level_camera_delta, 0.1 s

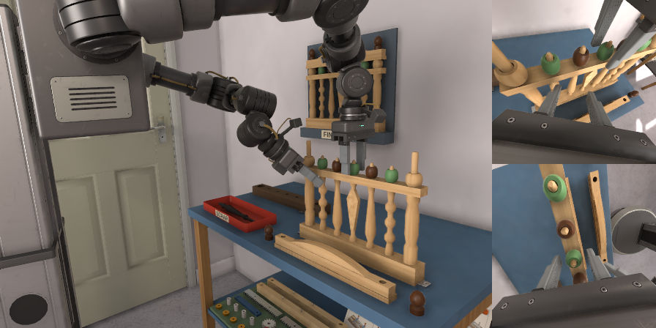R 261 194 833, 1 100 0, -82 1 -58, 48. L 172 227 869, 75 66 6, 6 3 -100, 48. Base. Camera 433, -1 20 98, 100 5 0

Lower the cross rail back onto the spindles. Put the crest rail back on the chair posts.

R499458497500500500500 L482510501505513512500 B500500500
